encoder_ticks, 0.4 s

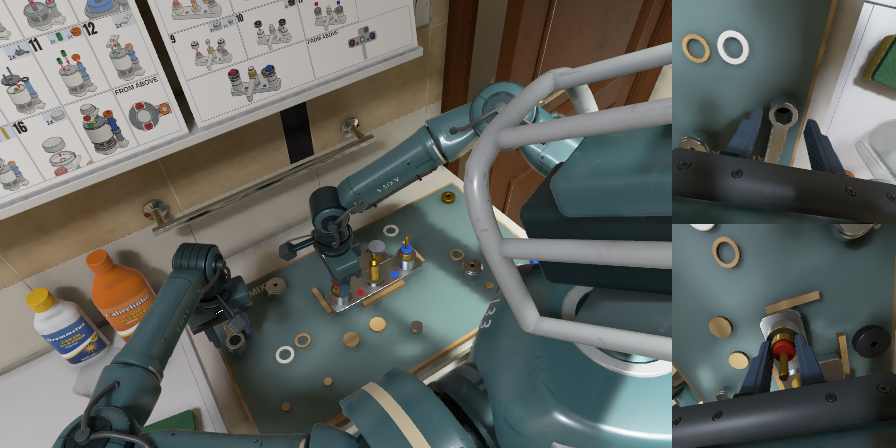R joints 109 -10 -127 73 -57 60 162, 456 80 910, 0 0 -100, 100 -7 0, 27. L joints 85 57 -94 96 -94 82 36, 478 304 904, 0 0 -100, 7 100 0, 50. Torso joints 396. Base. Camera -57 310 1661, 63 -29 -72, -50 -86 -9
3286,1934,604,2883,1404,2733,3891,27,3015,2693,982,3138,981,2985,2454,50,396,0,0,2048

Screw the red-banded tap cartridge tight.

3285,1937,603,2884,1401,2733,3885,37,3015,2694,982,3139,981,2985,2454,50,396,0,0,2048
